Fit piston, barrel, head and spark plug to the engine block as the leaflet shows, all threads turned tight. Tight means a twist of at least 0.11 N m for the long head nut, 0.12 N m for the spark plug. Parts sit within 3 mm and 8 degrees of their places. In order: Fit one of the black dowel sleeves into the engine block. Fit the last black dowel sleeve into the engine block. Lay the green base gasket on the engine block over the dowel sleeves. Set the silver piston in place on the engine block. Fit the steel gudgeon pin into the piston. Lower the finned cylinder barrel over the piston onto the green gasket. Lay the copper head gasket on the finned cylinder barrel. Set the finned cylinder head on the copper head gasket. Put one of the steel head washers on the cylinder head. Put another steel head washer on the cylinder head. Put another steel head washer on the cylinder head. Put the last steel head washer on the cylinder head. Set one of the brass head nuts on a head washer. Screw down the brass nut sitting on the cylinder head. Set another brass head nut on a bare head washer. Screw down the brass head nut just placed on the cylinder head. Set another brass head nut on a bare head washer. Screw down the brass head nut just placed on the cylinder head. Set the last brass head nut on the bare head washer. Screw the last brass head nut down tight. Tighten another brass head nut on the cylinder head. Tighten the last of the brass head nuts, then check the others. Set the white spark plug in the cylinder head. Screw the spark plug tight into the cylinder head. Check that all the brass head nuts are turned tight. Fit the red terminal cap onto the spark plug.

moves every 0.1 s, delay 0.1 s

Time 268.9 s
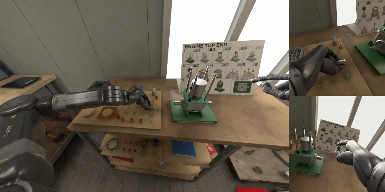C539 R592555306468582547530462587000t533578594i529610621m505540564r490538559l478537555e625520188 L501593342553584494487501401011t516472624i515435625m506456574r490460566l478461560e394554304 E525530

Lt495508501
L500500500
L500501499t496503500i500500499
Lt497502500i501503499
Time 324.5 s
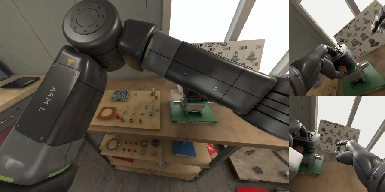C539 R591555306468582547530462587000t533578594i529610621m505540564r490538559l478537555e624519187 L553553321502584555493555417054t514494624i523424626m507426626r490457556l478458551e479505302 E525530

L499497497
L500497498
L501496500
L499496502t502478499e501500499
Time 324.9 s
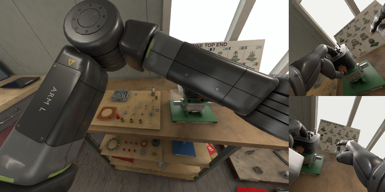C539 R591555306468582547530462587000t533578594i529610621m505540564r490538559l478537555e624519187 L554553320502584555494555417054t514494624i523424626m507426626r490457556l478458551e480505302 E525530

L497496503e499499500
L495497501e498499500
L495497499e499498499
L496498497e501499498
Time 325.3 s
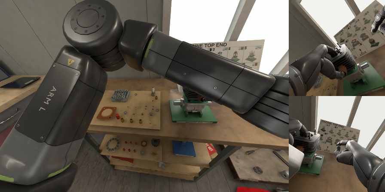C539 R591555306468582547530462587000t533578594i529610621m505540564r490538559l478537555e624519187 L553553321502584555494555417054t514495624i523425626m507426626r490457556l478458551e479505302 E525530

L498497496e503499498
L499497498e504500498
Le503499498
L499497500
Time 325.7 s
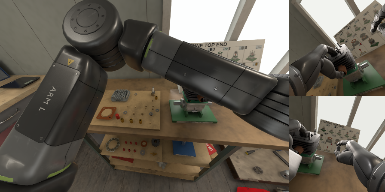C539 R591555306468582547530462587000t533578594i529610621m505540564r490538559l478537555e624519187 L553553320502584555493555417054t514494625i523424626m507425626r490457556l478458551e479505302 E525530

hold
hold
hold
L498496499t503467495i499512498m499514495r500500501l500500501
L498496499500500500500t504453488i499519495m499520491
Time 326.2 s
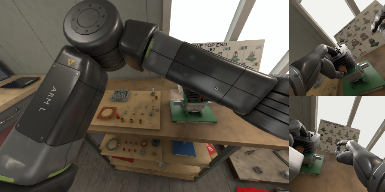C539 R591555306468582547530462587000t533578594i529610621m505540564r490538559l478537555e624519187 L553553321502584555494555417054t514494625i523424626m507425626r490457556l478458551e480505302 E525530

L498495500499500500500t505450487i499521495m499521491
L498494500m498522491
L499494499500500500500t505451486i499520495m498521491r500500499
L499494499500500500500e499499500
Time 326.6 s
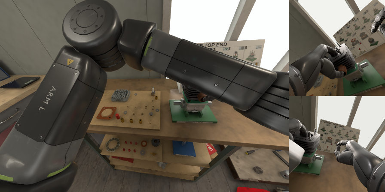C539 R591555306468582547530462587000t533578594i529610621m505540564r490538559l478537555e624519187 L553553321502585552493552415052t514493625i523426625m508427626r490457557l478458551e479505302 E525530

L499493499499500500500e498499500
Le498498499
L499494498501500499500e499498499
Le500497498
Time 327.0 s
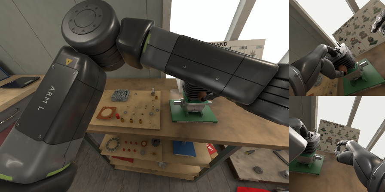C539 R591555305468582547530462587000t533578594i529610621m505540564r490538559l478537555e624519187 L553552320501587549493549413051t514492624i523426625m508427626r490457556l478458551e478505302 E525530

hold
L498494498502500500500
hold
hold
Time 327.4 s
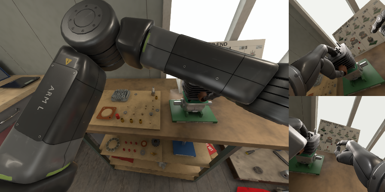C539 R591555305468582547530462587000t533578594i529610621m505540564r490538559l478537555e624519187 L553552320502587549494549413050t514492624i523426625m508427626r490457556l478458551e478505302 E525530

hold
hold
L498492498503500499500
L498491497
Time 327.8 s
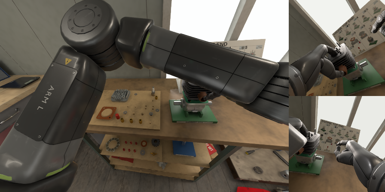C539 R591555305468582547530462587000t533578594i529610621m505540564r490538559l478537555e624519187 L553552320501587549494549413050t514492624i523426625m508427626r490457556l478458551e478505302 E525530

L498490498
L498490498502500499500
hold
L498492498502500500500
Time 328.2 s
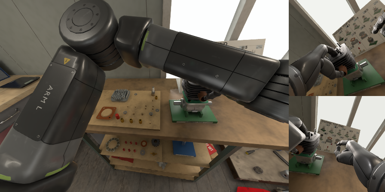C539 R591555305468582547530462587000t533578594i529610621m505540564r490538559l478537555e624519186 L553551320502588548494548413051t514492624i523426625m508427626r490457556l478458551e477505302 E525530

hold
hold
hold
L498494498504499499500
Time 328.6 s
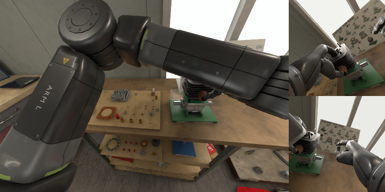C539 R591555305468582547530462587000t533578594i529610621m505540564r490538559l478537555e624519186 L553551320502588547494547412051t514492624i523426625m508427626r490457556l478458551e477505302 E525530

L498495498
L498496498
L498496498e501499499
L498496498e501499499
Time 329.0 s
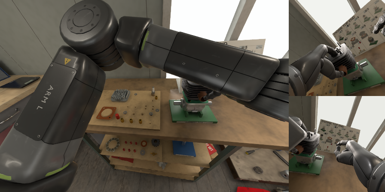C539 R591555305468582547530462587000t533578594i529610621m505540564r490538559l478537555e624519187 L553552320502588548495548412051t514492624i523426625m508427626r490457556l478458551e478505302 E525530

L498496498e502499498
Le502499498
Le501498498
hold
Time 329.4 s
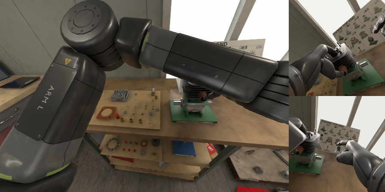C539 R591555305468582547530462587000t533578594i529610621m505540564r490538559l478537555e624519187 L553552320502588548495548413050t514492624i523426625m508427626r490457556l478458551e478505303 E525530

hold
hold
L498495498502499500500
hold
L499495499501499500500
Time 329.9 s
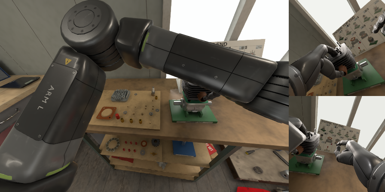C539 R591555305468582547530462587000t533578594i529610621m505540564r490538559l478537555e624519187 L553552320502588548495548412050t514492624i523426625m508427626r490457556l478458551e478505303 E525530

L499494499e501499499
Le502499498
L499495498e502498497
L500496498504500500500e503498497
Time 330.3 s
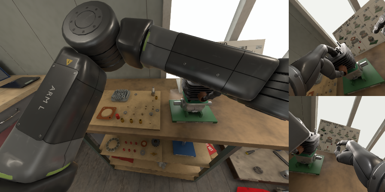C539 R591555305468582547530462587000t533578594i529610621m505540564r490538559l478537555e624519187 L553552321501588547496547412050t514492624i523426625m508427626r490457556l478458551e478505303 E525530

L500496497505500500500e504498497
L498496497505500500500e503498497
L497496497505500499500e502498497
L496495498e501498498
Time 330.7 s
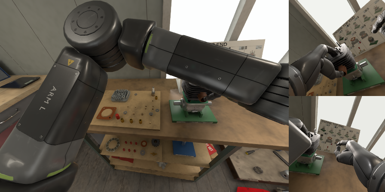C539 R591555305468582547530462587000t533578594i529610621m505540564r490538559l478537555e624519187 L553552320501587549495549413050t513492624i523426625m509427626r490457556l478458551e479505302 E525530

L496495499503500500500e500498499
L496494500500499500500e498498500
L497494500499499500500e498499500
L498493500499500500500e498499500
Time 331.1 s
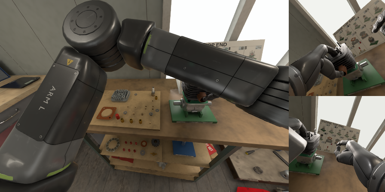C539 R591555306468582547530462587000t533578594i529610621m505540564r490538559l478537555e624519187 L553552320501587549495549413050t513492624i523426625m509427626r490457556l478458551e478505303 E525530

L499493500500500500500e500499499
L500494499e502498498
Le503498497
L500495496505500499500
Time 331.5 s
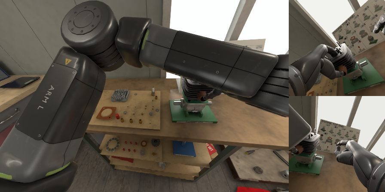C539 R591555305468582547530462587000t533578594i529610621m505540564r490538559l478537555e624519187 L553552321501589545495545411050t513492624i523426625m509427626r490457556l478458551e478505303 E525530

L499496496507500499500
L498497495508500499500e506498495
L497497496507499499500t508452487l500500499e505498496
L496496498e501498498
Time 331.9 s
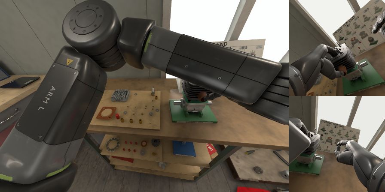C539 R591555305468582547530462587000t533578594i529610621m505540564r490538559l478537555e624519187 L553552320501587549495549413050t513492624i523426625m509427626r490457556l478458551e479505302 E525530

L496495499502500500500e499498499
L497495500500500500500e498499500
L498494501500500500500e499499500
L499494500501499500500e501499499
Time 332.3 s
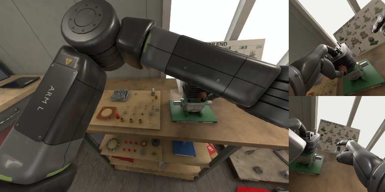C539 R591555305468582547530462587000t533578594i529610621m505540564r490538559l478537555e624519187 L553552320501587550495550413050t514492624i523426625m509427626r490457556l478458551e478505302 E525530

Le503499498
Le501498498
Le500498498
Le500498498
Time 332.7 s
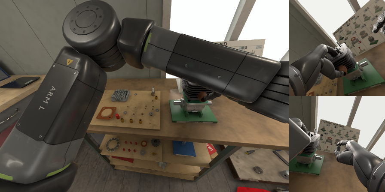C539 R591555305468582547530462587000t533578594i529610621m505540564r490538559l478537555e624519187 L553552320501588548495548412050t514492624i523426625m509427626r490457556l478458550e478505302 E525530

Le500498498
Le500498498
Le500498498
Le500498498
Le501498498
L500495498503499500500e504498496
L500496497503498500500e508499495
L501496497503498500500e507499496
L500495498503498500500e505497495
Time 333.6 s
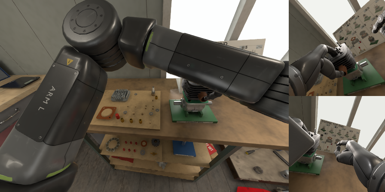C539 R591555305468582547530462587000t533578594i529610621m505540564r490538559l478537555e624519187 L553552320500587548496548413050t514492624i523426625m509427626r490457556l478458550e480505302 E525530

L500495498503498500500e505495493
Le505493491
L498495498e501491492
L497495498502501499500e498492494
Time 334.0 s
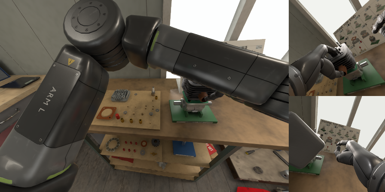C539 R591555305468582547530462587000t533578594i529610621m505540564r490538559l478537555e624519187 L554552320498587549498549413050t513492624i523426625m509427626r490457556l478458550e481504300 E525530

Le497495497
L497495499503502500500e497497499
L497495499503502500500e497498500
L496495499503502500500e497498500
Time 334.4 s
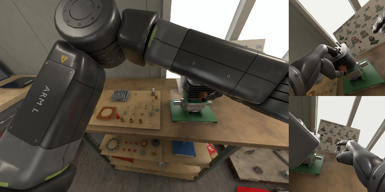C539 R591555305468582547530462587000t533578594i529610621m505540564r490538559l478537555e624519187 L553552320500587549495549413051t514492624i523426625m509427626r490457556l478458550e479502299 E525530

L496495499e497498500
L496495499503502499500e497498500
Le497498500
L497495500e499498499
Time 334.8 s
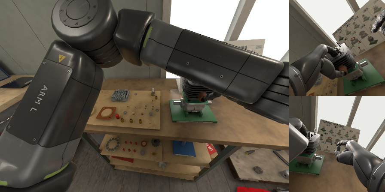C539 R591555305468582547530462587000t533578594i529610621m505540564r490538559l478537555e624519187 L553552320501587549493549413051t515492624i523426625m509427626r490457556l478458550e478502300 E525530

L498496499e501498498
L499496499502498500500e504499497
Le506499496
L500496499503498500500
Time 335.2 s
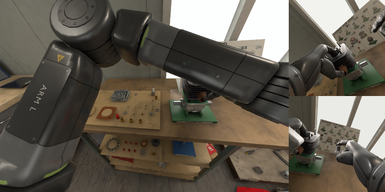C539 R591555306468582547530462587000t533578594i529610621m505540564r490538559l478537555e624519187 L553552320501588548493548413051t515492624i523426625m509427626r490457556l478458550e478502300 E525530

hold
L499496498503499499500
hold
hold
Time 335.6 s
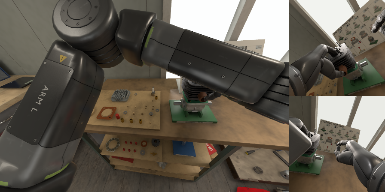C539 R591555306468582547530462587000t533578594i529610621m505540564r490538559l478537555e624519187 L553552320500587548495548413050t515492624i523426625m509427626r490457556l478458550e479502300 E525530

L498495499503499500500
hold
hold
L499495498
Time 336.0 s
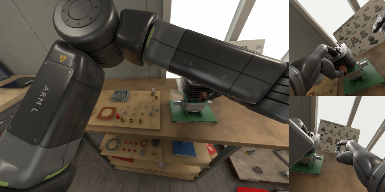C539 R591555306468582547530462587000t533578594i529610621m505540564r490538559l478537555e624519187 L553552320500587549495548413051t514492624i523426625m509427626r490457556l478458550e479502300 E525530

L499494498502499500500
hold
L499494497503498500500
Le504498496
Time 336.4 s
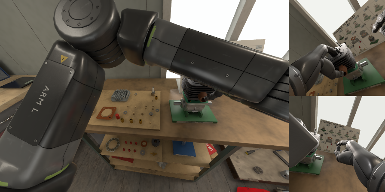C539 R591555306468582547530462587000t533578594i529610621m505540564r490538559l478537555e624519187 L553552320499588548496548412050t515492624i523426625m509427626r490457556l478458550e479502299 E525530

L499494497
L500494498502499499500e503499497
L501494498502498499500e505500497
Le505502499
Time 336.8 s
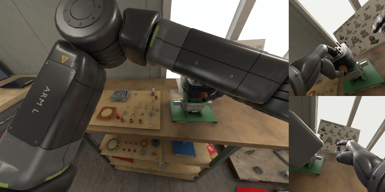C539 R591555305468582547530462587000t533578594i529610621m505540564r490538559l478537555e624519187 L554552320498588548497548412050t514492624i523426625m509427626r490457556l478458550e480502299 E525530

L501494498503498500500
L500494497
L499494496e503507504
L499494496503499499500
